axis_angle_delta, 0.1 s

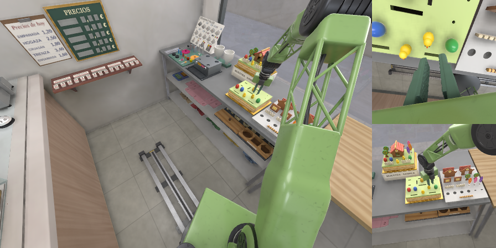R 936 159 118, 0 0 -100, -3 -100 0, 19. Camera 6 230 760, 54 29 -79, 47 -88 0

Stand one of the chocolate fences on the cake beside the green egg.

position: -0.6 -2.1 -0.3; rotation: 0.00 0.00 1.00 9.5
